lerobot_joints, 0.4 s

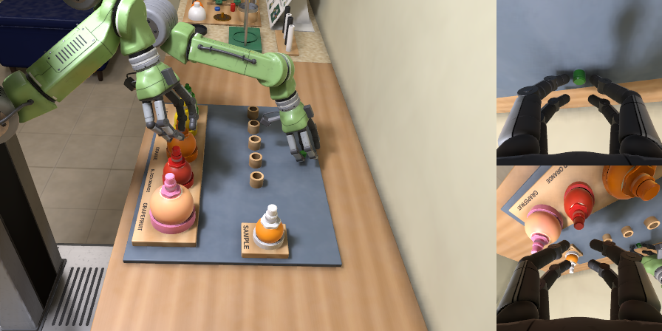R joints -34 -44 79 86 23 -134 14, 424 -92 1051, 41 -23 -88, 50 87 0, 29, tips 18 -21 147, 18 24 147, -18 22 147, -18 -22 147. L joints -12 43 10 30 19 -64 -76, 751 43 896, 46 -13 -88, 26 96 0, 29, tips 18 23 147, 18 -22 146, -18 -23 146, -18 23 147. Torso joints 803. Base. Camera 519 -843 1604, 6 76 -65, 100 -3 6
{"right_j1.pos": -34.5, "right_j2.pos": -44.0, "right_j3.pos": 78.6, "right_j4.pos": 85.7, "right_j5.pos": 23.3, "right_j6.pos": -133.8, "right_j7.pos": 13.6, "right_grip.pos": 23, "right_thumb_x.pos": 18.0, "right_thumb_y.pos": -21.5, "right_thumb_z.pos": 146.8, "right_index_x.pos": 18.4, "right_index_y.pos": 24.0, "right_index_z.pos": 146.6, "right_middle_x.pos": -18.4, "right_middle_y.pos": 21.9, "right_middle_z.pos": 146.8, "right_ring_x.pos": -18.4, "right_ring_y.pos": -22.0, "right_ring_z.pos": 146.8, "left_j1.pos": -12.5, "left_j2.pos": 43.1, "left_j3.pos": 9.7, "left_j4.pos": 29.7, "left_j5.pos": 18.9, "left_j6.pos": -63.5, "left_j7.pos": -76.3, "left_grip.pos": 23, "left_thumb_x.pos": 18.4, "left_thumb_y.pos": 22.6, "left_thumb_z.pos": 146.6, "left_index_x.pos": 18.4, "left_index_y.pos": -22.5, "left_index_z.pos": 146.3, "left_middle_x.pos": -18.4, "left_middle_y.pos": -22.8, "left_middle_z.pos": 146.4, "left_ring_x.pos": -18.4, "left_ring_y.pos": 23.0, "left_ring_z.pos": 146.6, "t1.pos": 803.4, "forward.pos": 0.0, "left.pos": 0.0, "turn_left.pos": 0.0}

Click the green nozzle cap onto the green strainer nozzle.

{"right_j1.pos": -34.4, "right_j2.pos": -43.8, "right_j3.pos": 78.5, "right_j4.pos": 85.6, "right_j5.pos": 23.3, "right_j6.pos": -133.8, "right_j7.pos": 13.7, "right_grip.pos": 22, "right_thumb_x.pos": 18.0, "right_thumb_y.pos": -21.4, "right_thumb_z.pos": 146.4, "right_index_x.pos": 18.4, "right_index_y.pos": 22.5, "right_index_z.pos": 146.4, "right_middle_x.pos": -18.4, "right_middle_y.pos": 22.2, "right_middle_z.pos": 146.9, "right_ring_x.pos": -18.4, "right_ring_y.pos": -22.3, "right_ring_z.pos": 146.8, "left_j1.pos": -12.5, "left_j2.pos": 43.2, "left_j3.pos": 9.6, "left_j4.pos": 29.6, "left_j5.pos": 18.9, "left_j6.pos": -63.3, "left_j7.pos": -76.3, "left_grip.pos": 14, "left_thumb_x.pos": 18.3, "left_thumb_y.pos": 14.8, "left_thumb_z.pos": 146.4, "left_index_x.pos": 18.4, "left_index_y.pos": -14.4, "left_index_z.pos": 146.2, "left_middle_x.pos": -18.4, "left_middle_y.pos": -14.8, "left_middle_z.pos": 146.4, "left_ring_x.pos": -18.4, "left_ring_y.pos": 15.0, "left_ring_z.pos": 146.6, "t1.pos": 803.3, "forward.pos": 0.0, "left.pos": 0.0, "turn_left.pos": 0.0}
